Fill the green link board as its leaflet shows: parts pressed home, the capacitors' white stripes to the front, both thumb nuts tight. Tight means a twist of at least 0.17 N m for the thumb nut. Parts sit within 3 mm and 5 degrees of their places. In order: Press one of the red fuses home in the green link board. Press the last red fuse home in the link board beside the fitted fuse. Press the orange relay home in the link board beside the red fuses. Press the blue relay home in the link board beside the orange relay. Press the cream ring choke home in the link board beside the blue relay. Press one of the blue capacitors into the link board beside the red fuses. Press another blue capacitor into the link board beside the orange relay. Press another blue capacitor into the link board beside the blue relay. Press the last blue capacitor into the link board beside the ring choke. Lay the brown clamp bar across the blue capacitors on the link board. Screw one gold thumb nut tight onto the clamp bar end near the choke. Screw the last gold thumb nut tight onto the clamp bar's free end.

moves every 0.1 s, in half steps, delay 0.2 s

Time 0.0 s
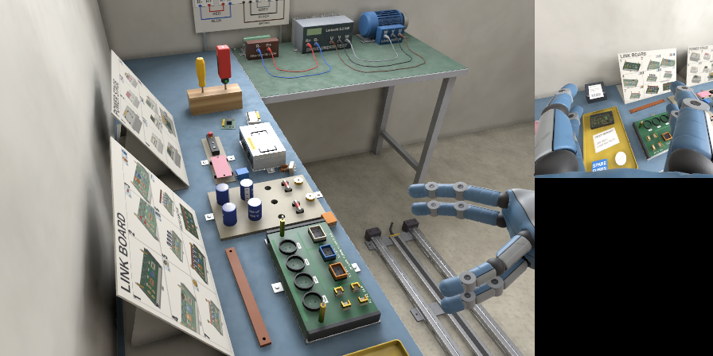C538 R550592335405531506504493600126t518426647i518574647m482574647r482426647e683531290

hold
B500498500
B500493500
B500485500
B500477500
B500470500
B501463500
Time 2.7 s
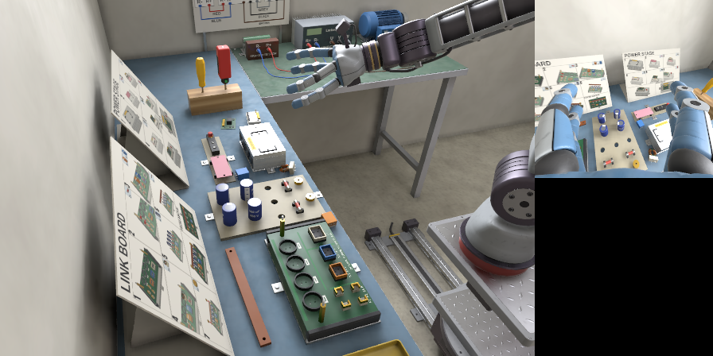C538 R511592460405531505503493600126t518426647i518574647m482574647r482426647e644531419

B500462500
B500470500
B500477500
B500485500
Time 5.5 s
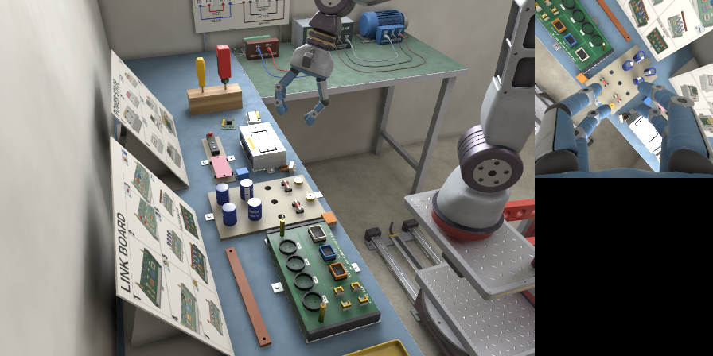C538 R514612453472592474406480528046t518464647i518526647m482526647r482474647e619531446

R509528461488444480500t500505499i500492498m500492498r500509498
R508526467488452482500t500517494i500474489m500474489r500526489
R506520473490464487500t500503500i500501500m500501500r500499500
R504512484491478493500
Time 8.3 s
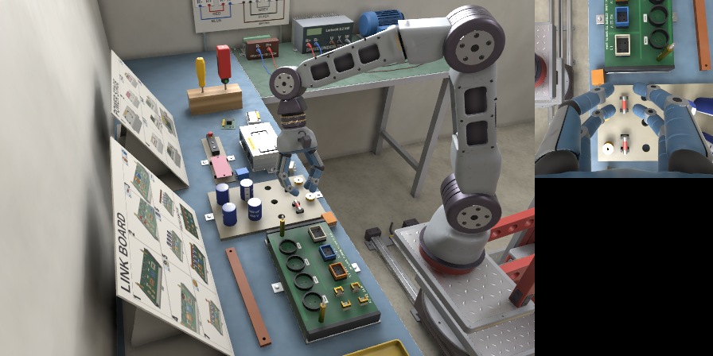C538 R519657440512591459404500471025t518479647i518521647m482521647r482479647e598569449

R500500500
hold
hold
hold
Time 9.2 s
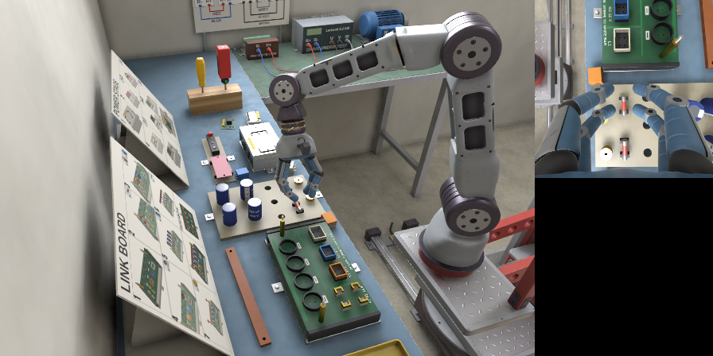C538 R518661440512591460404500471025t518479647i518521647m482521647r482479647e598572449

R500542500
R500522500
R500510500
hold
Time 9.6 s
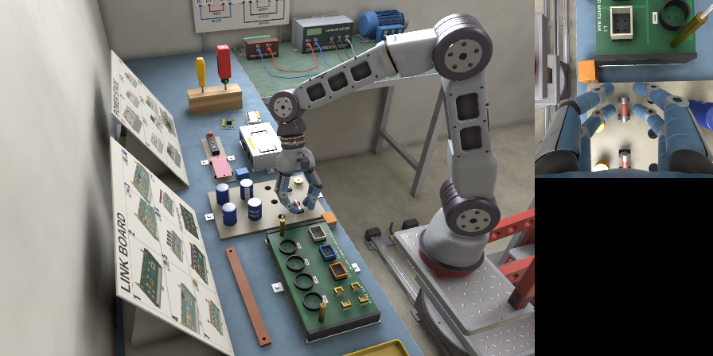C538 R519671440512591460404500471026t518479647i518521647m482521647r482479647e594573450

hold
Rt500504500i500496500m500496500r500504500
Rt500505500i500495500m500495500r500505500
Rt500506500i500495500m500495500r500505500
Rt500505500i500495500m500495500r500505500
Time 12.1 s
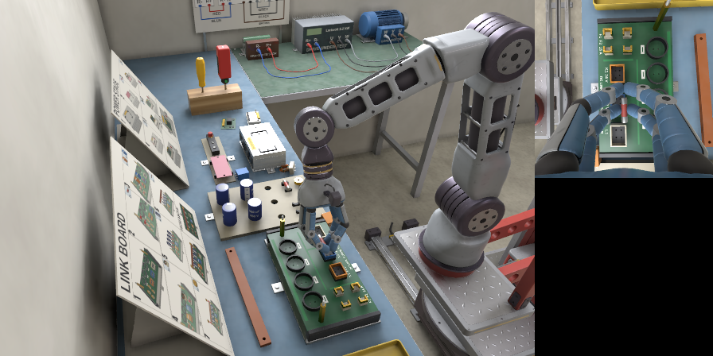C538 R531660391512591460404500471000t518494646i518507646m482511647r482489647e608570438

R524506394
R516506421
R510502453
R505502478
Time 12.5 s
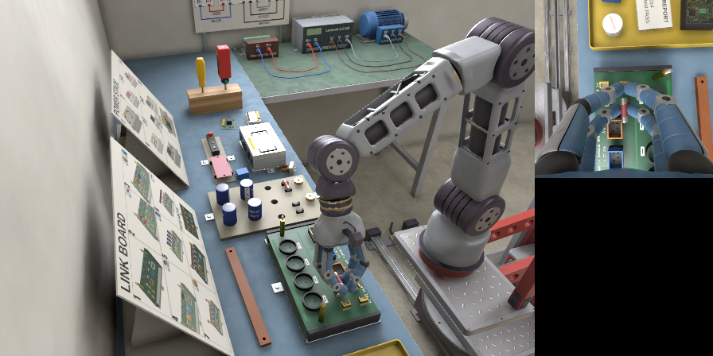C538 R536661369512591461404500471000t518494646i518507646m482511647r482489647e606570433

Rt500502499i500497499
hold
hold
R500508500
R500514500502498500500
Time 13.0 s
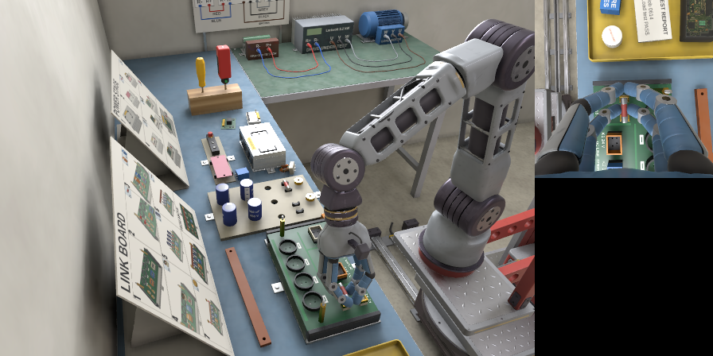C538 R536661366512591460404500471000t518494646i518507646m482511647r482489647e606570432

R500518500
R500514500
R500510500
hold
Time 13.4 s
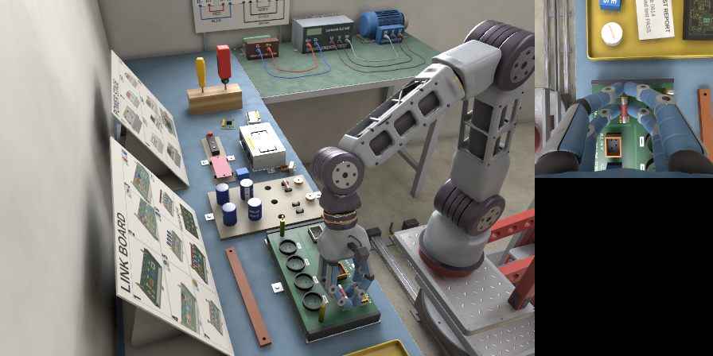C538 R536664366512591461404500471000t518494646i518507646m482511647r482489647e605571431

R499502504
R497502506
hold
Rm500492497
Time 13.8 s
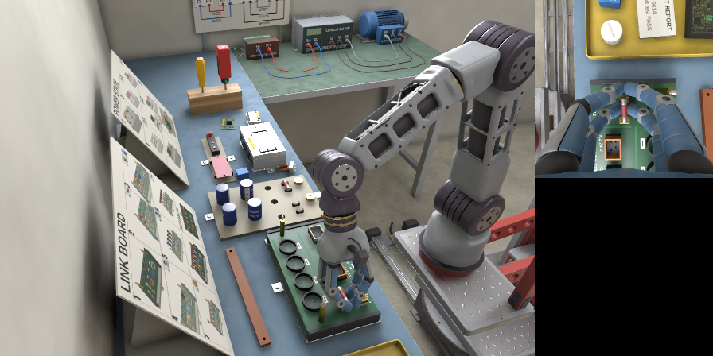C538 R536664367512591461404500471000t518494646i518507646m482511647r482489647e605571431

R500500502
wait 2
Rt500501499i500498499m500494497r500505498
Rt500495500i500504500m500500498r500499499
Rt500488501i500511501m500507499r500492500
Rt500486501i500513501m500509500r500490500
Rm500509500
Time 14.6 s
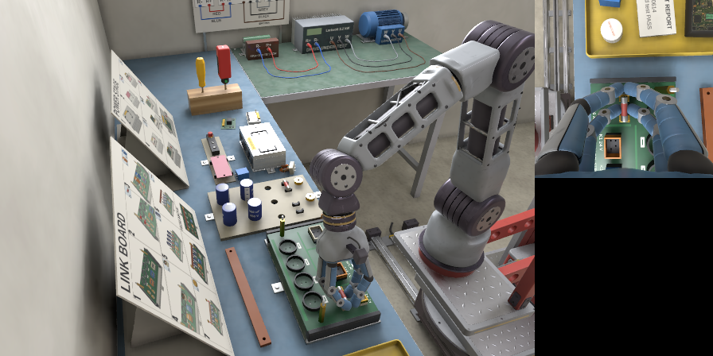C538 R536665367512591461404500471002t518491646i518509646m482512647r482488647e605571431

Rt500496500m500505500
hold
hold
hold
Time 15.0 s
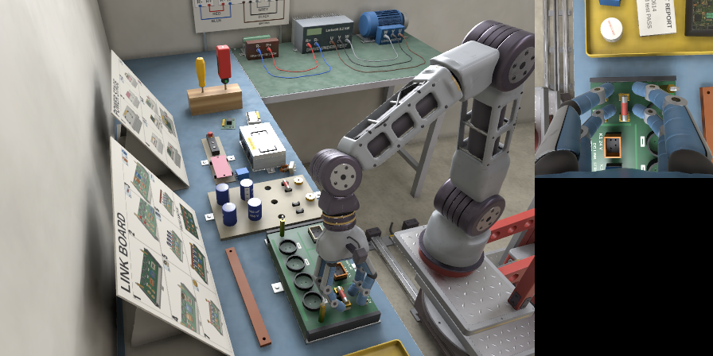C538 R536664367512591461404500471026t518479647i518521647m482521647r482479647e605571432

hold
R500490500t500504500i500495500m500497500r500504500
R500480500t500505500i500494500m500495500r500505500
R500476498498500500500t500505500i500494500m500495500r500506500
R500484498496502499500t500505500i500494500m500495500r500506500
R500492498t500505500i500494500m500495500r500506500
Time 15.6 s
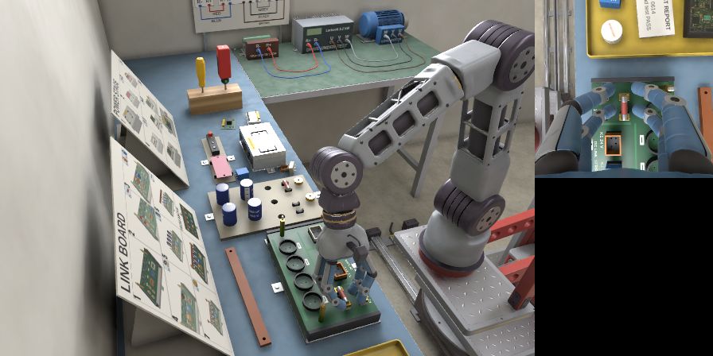C538 R536662367512591461404500471019t518482647i518517647m482519647r482482647e606570432

Rt500505500i500494500m500495500r500506500
Rt500505500i500494500m500495500r500506500
R500502500t500505500i500494500m500495500r500506500
R500510500t500505500m500495500r500506500
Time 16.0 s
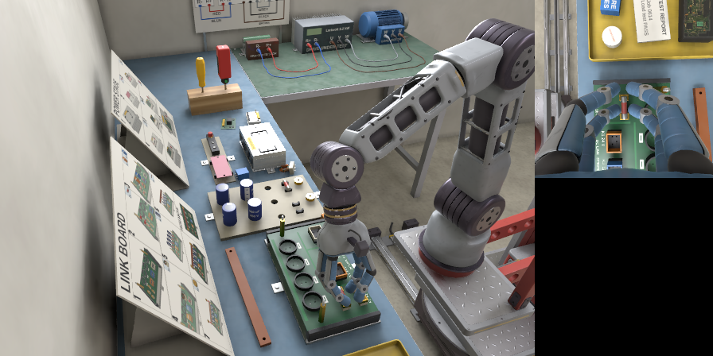C538 R536660367512591459404500471006t518489647i518510647m482513647r482488647e606570432

R500520500t500504500i500497499m500495500
R500526498t500502499i500496498m500499499r500502499
R500524498t500504498i500492497m500495498r500507497
R500520498i500492497m500496498r500507497
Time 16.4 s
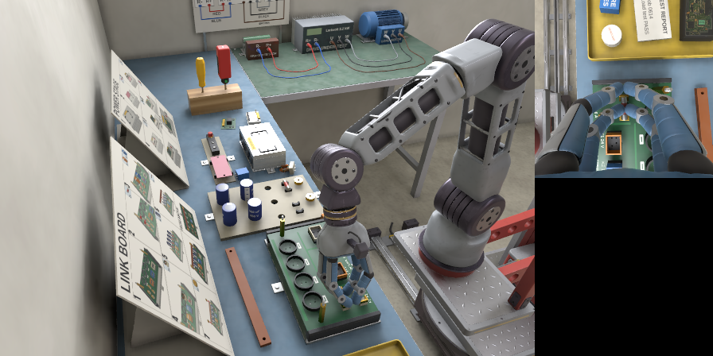C538 R536662367512591459404500471000t518493647i518507648m482508647r482494647e606570432

Rt500504498
Ri500493497
hold
hold
R500492500500500498500t500502498i500495497m500497499r500505498
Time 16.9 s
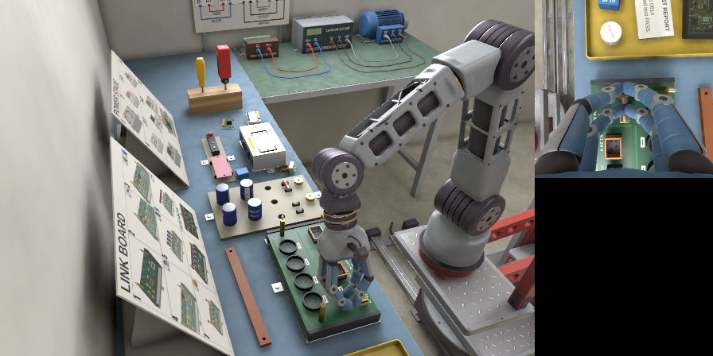C538 R536664367511591460404499472000t518493647i518505647m482508646r482493647e605570432

R497474506501506496500t500498499i500501498m500501500r500500499
R493468523505520493500t500493500i500509500m500506501r500493500
R488472545514536488500t500492500i500511500m500508501r500490501
R481484566520554483500
R479494582523568479500i500504500r500496500
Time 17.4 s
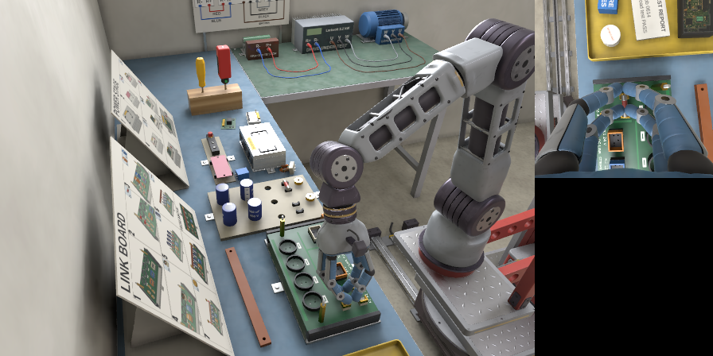C538 R535659370511591461402504480005t518488646i518510646m482511646r482491646e607570434

R478502590525576479500
R478502590525578481500
R476500590524578485500
R476500592524578487500
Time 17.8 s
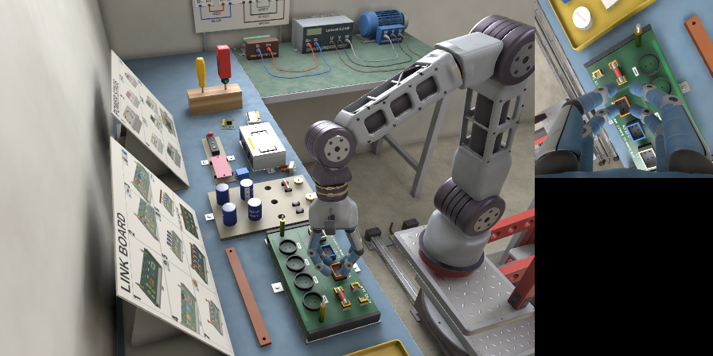C538 R531658386509595471406517529016t518484646i518516646m482516647r482485646e609569437

R476502592526578489500
R476502590523580491500
R476502588523580495500
R476502590521580497500
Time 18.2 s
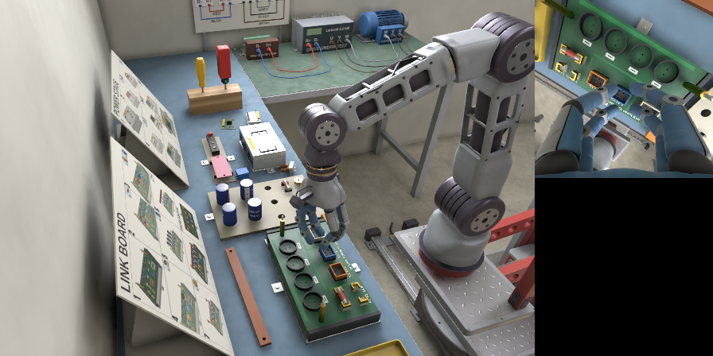C538 R526659405505598483437516576016t518484646i518516646m482516647r482485646e610569439

R476502590520582499500
R476502590520582501500
R476502590520582505500
R476502590519580507500
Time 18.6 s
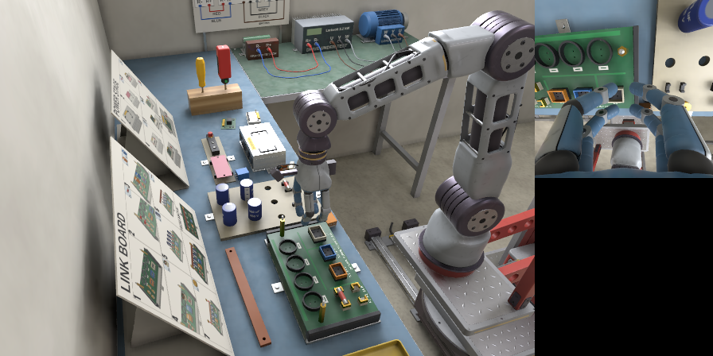C538 R521659424501600494489506599016t518484646i518516646m482516647r482485646e609569441

R478502590517580508500
R478502590517580510500
R478502590516582514500
R476502588516580516500
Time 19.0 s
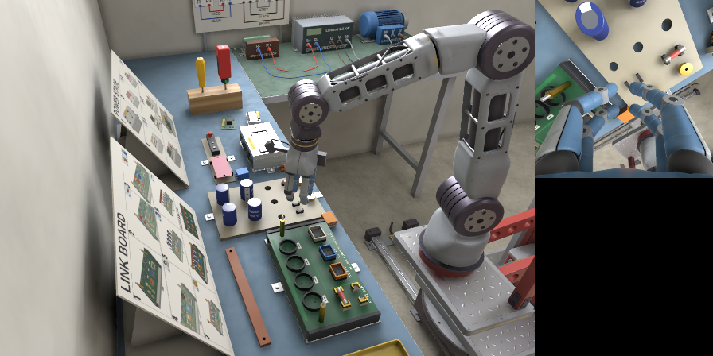C538 R517659443497600507544495590016t518484646i518516646m482516647r482485646e608569443

R477502586514576518500
R479502580512570518500
R484502562510556515500
R488502543507540511500
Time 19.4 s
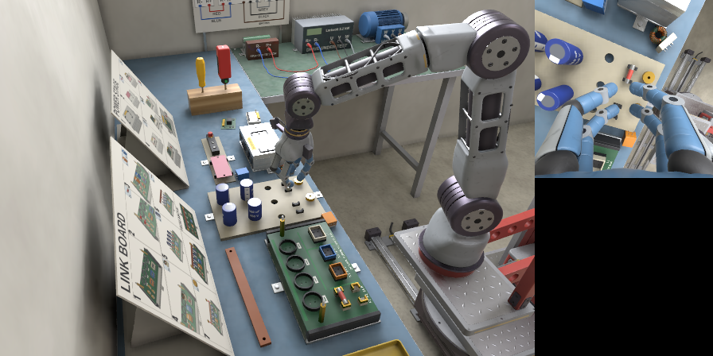C538 R512660459494598518581495558016t518484646i518516646m482516647r482485646e606570444

R493500523505522507500
hold
hold
hold
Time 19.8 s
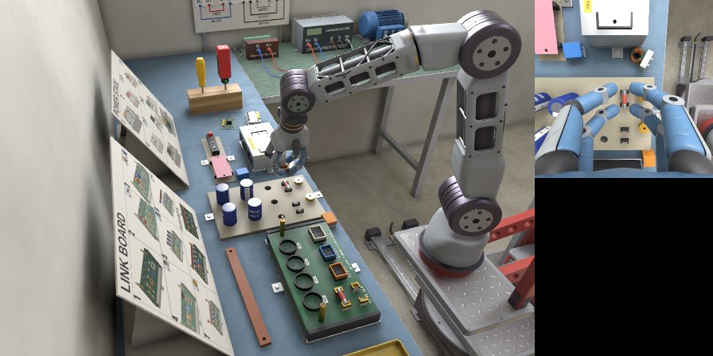C538 R510660469492597524595500530016t518484646i518516646m482516647r482485646e604570446

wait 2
R502500498
hold
R500500498
hold
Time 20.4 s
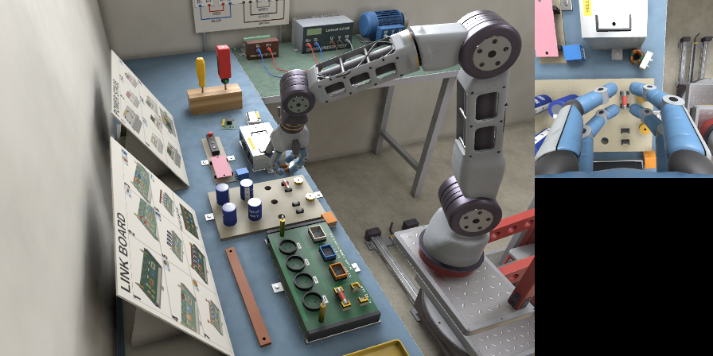C538 R510660469492597525595500530016t518484646i518516646m482516647r482485646e604570445

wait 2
R500512500
R500528500
R500544500498500502500
R500552500
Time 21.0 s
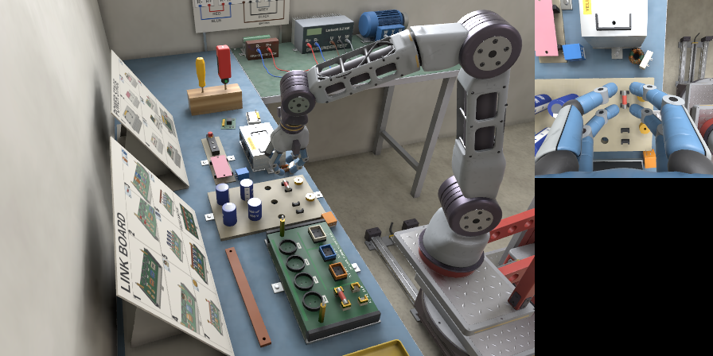C538 R510661468492597525595500530016t518484646i518516646m482516647r482485646e603570445

R500548500
R500536500
R500518500
R500508500
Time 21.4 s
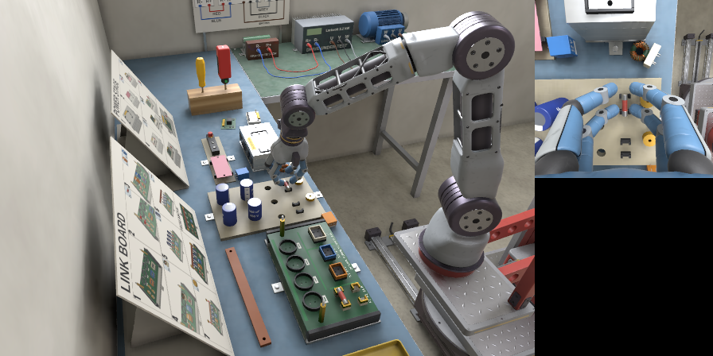C538 R510671468491597524595501530016t518484646i518516646m482516647r482485646e600571446

hold
hold
hold
Rt500503500i500497500m500496500r500503500
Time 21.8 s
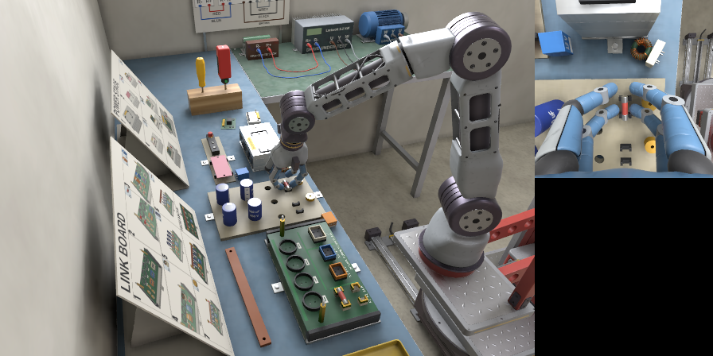C538 R510672468491597524595501530016t518484646i518516646m482516647r482485646e600571446

Rt500504500i500495500m500494500r500504500
Rt500504500r500504500
Rt500504500i500495500m500499499r500505500
Rt500504500i500495500m500500499r500505500
Rt500504500i500495500r500499500
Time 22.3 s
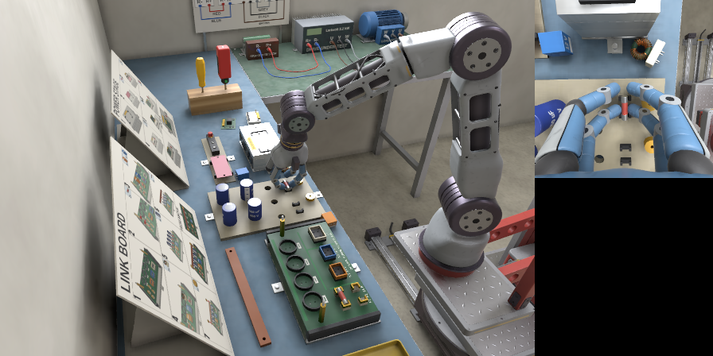C538 R510672468491597524595501530006t518489646i518511647m482513647r482489647e600571446

Rt500504501i500495500r500499500
Rt500504501
R500488498t500502499i500496498m500495498r500507498
R500470498t500505496i500490495m500489496r500513495
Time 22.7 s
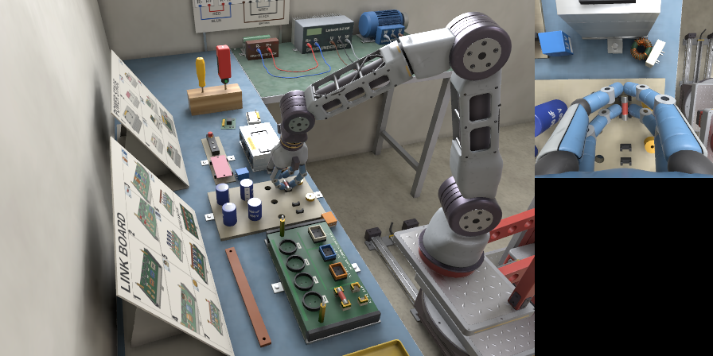C538 R510672468491597524595501530000t518493647i518507647m482514647r482488647e600571446

R506454489499490496500t500501498i500495497m500495498r500507498
R510450471497474492500m500495498
R517460450496454487500
R523480430496438483500
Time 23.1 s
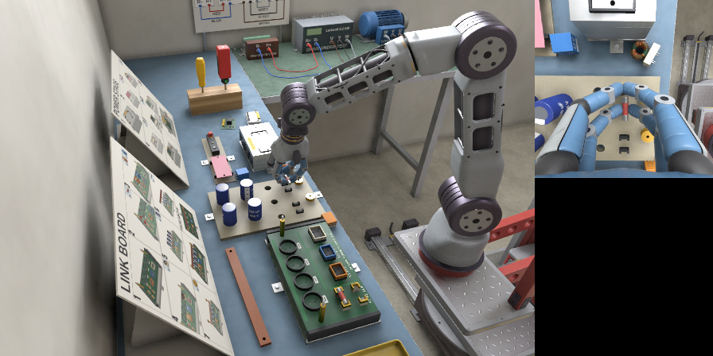C538 R511665466492597523593499537000t518492646i518505646m482513646r482490647e603570445

R529494417494426481500
R532500411492420481500
R534500412490418483500
R532500411488418484500
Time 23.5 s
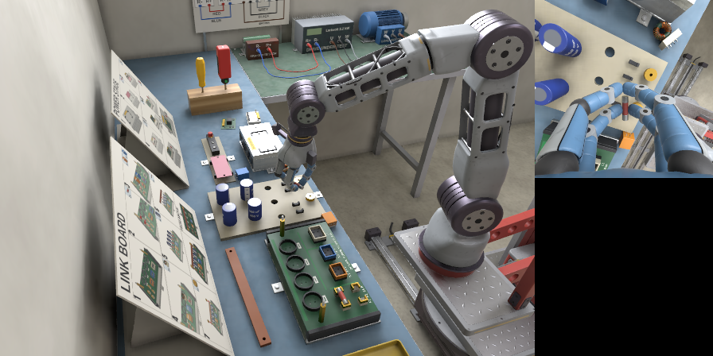C538 R516662452494598517569492572000t518492646i518505646m482513646r482490647e607570443

R532498411488418486500
R532500411487418488500
R532500411487418490500
R532500411487418492500
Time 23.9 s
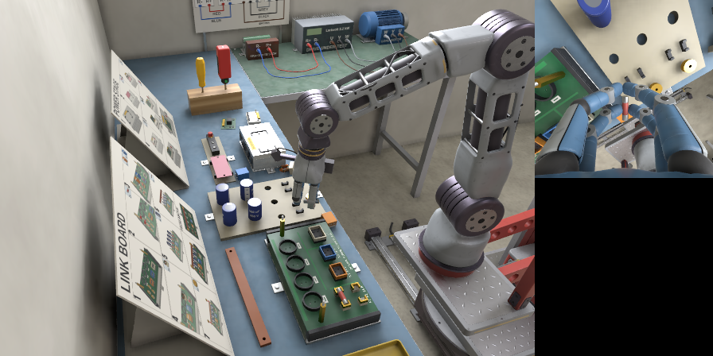C538 R522662434497600508518493598000t518492646i518505646m482513646r482490647e611569441

R532500411487418494500
R532498411486418496500
R532500413486418498500
R532500413484418500500
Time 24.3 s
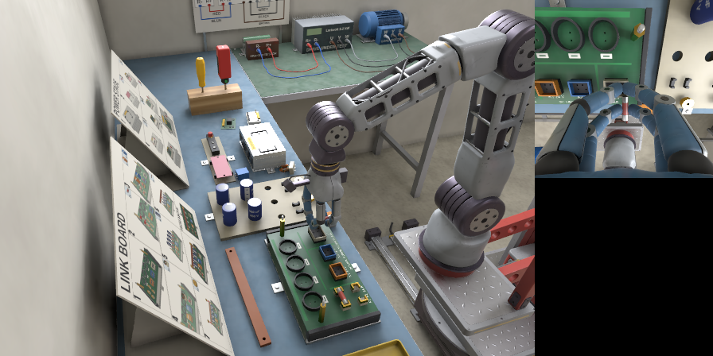C538 R529662416500600499461501592000t518492646i518505646m482513646r482490647e614568440

R532500411484418502500
R532500411484418502500
R532500411483418504500
R530500411481418506500
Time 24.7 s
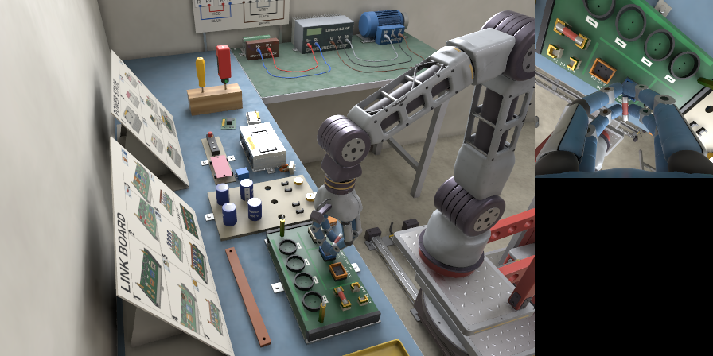C538 R536662395503599489413508549000t518492646i518505646m482513646r482490647e615568438

R530498413481420510500
R529500417483424510500
R525500431485436510500
R519500448487452506500
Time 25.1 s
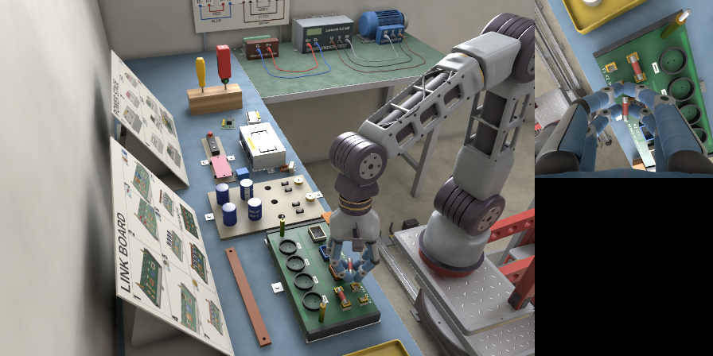C538 R542662379505598481400506501000t518492646i518505646m482513646r482490647e614569436

R512498469491470505500
R504500484
R501500496
hold
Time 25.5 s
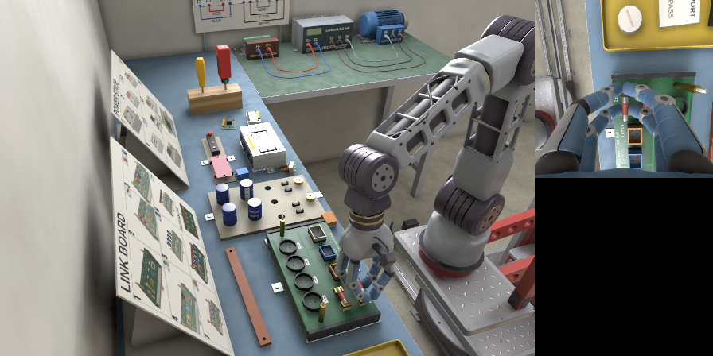C538 R545662370507597476404500471000t518492646i518505646m482513646r482490647e613569434

hold
hold
R502506500496498499500
R502514502496496499500
R502518502496496499500
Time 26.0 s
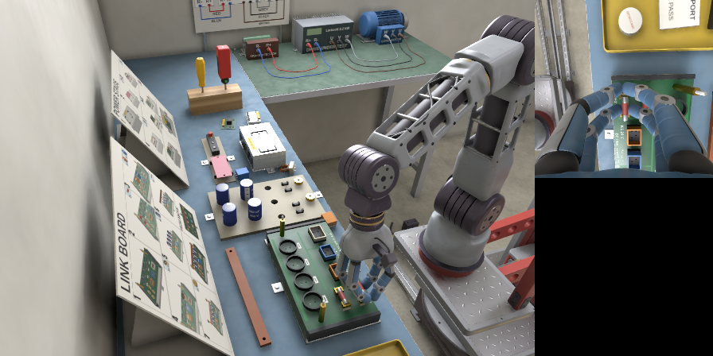C538 R545662369508597475405500470000t518492646i518505646m482513646r482490647e613569434

R500516500
R500510500
R500504500
R499502504
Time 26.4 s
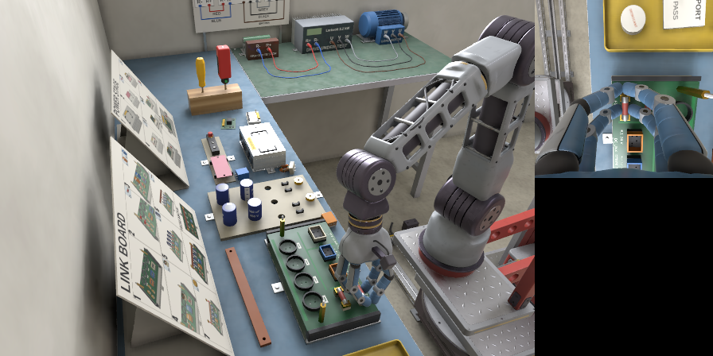C538 R545665369508596474405500469000t518492646i518505646m482513646r482490647e613569434

R499500506
hold
R500500502
hold
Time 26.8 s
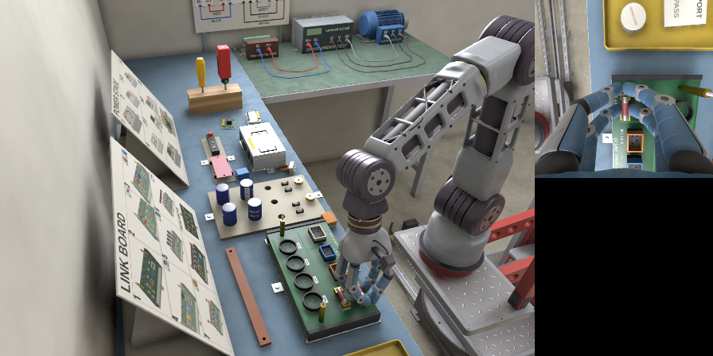C538 R545665370508596474405500469000t518492646i518505646m482513646r482490647e613569434

hold
Rt500501499i500498499m500496499r500504498
Rt500495500i500505500m500501500r500498499
Rt500489500i500513500m500506500r500491499
Rt500488501i500515501m500507500r500489500
Rm500506500
hold
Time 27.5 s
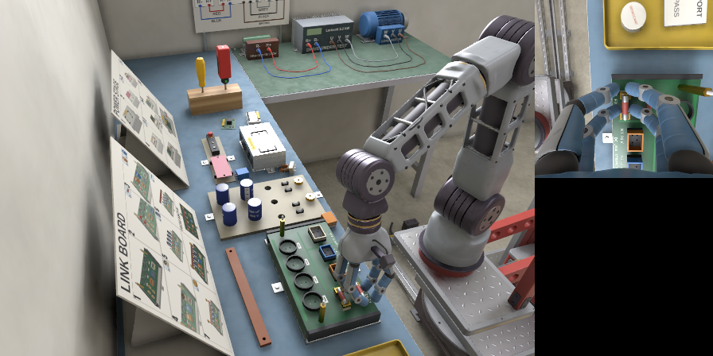C538 R545665370508596474405500469012t518485646i518513646m482516646r482486646e613569434

Rt500499500
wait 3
R500484500t500504500i500496500m500497500r500503500
R498470500498500498500t500506500i500494500m500495500r500505500
R498472500490502497500t500506500r500505500
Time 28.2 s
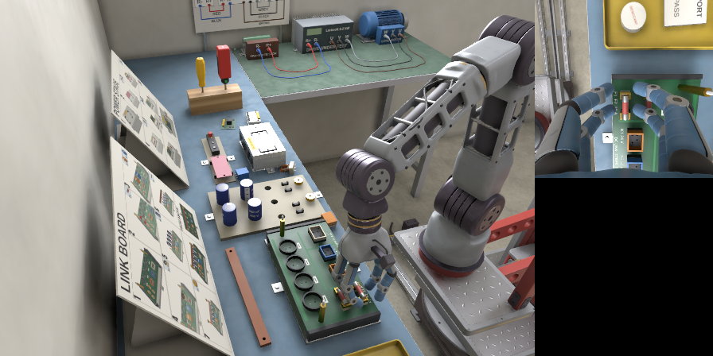C538 R545665370508596474405500469026t518479647i518521647m482521647r482479647e613569434

R498486498483504494500t500506500i500494500m500495500r500505500
R500496500479504493500t500506500i500494500m500495500r500505500
R498500500481504493500t500506500i500494500m500495500r500505500
R498500500488502496500t500506500i500494500m500495500r500505500
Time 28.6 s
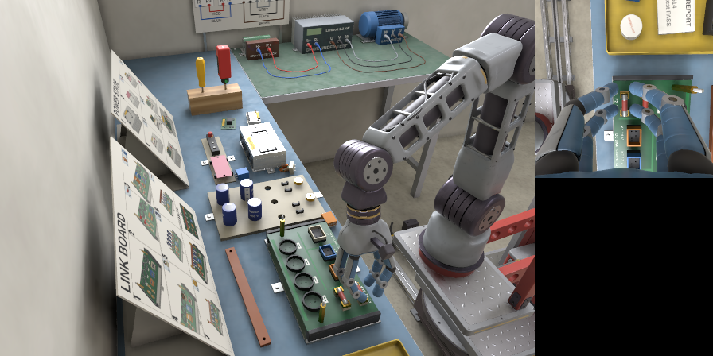C538 R545660370511593466405500470011t518487647i518514647m482515647r482485647e614569436

R498502498t500506500i500494500m500495500r500505500
R500512500i500494500m500495500r500505500
R500522500m500495500r500505500
R502524498t500503499i500495498m500497499r500503499
